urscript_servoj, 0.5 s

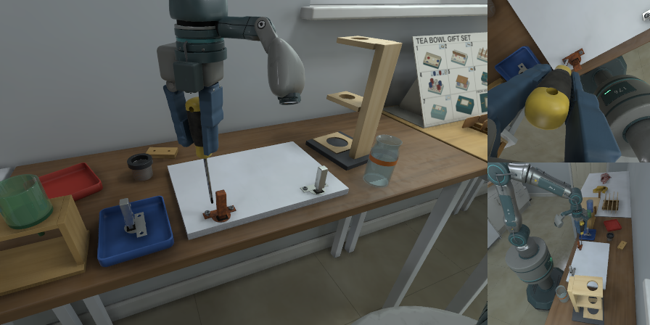R joints -9 7 117 0 55 -117, 449 65 171, 0 0 -100, -81 -58 0, 27. Torso joints 55. Base. Camera 88 210 378, 73 -43 -53, -50 -86 1
servoj([-0.1545, 0.1230, 2.0479, 0.0000, 0.9633, -2.0392])
rq_move(180)
set_torso([0.055])
set_base([0.000, 0.000, 0.0000])

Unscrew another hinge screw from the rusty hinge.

servoj([-0.1256, 0.1310, 2.0334, 0.0034, 0.9735, -0.9432])
rq_move(202)
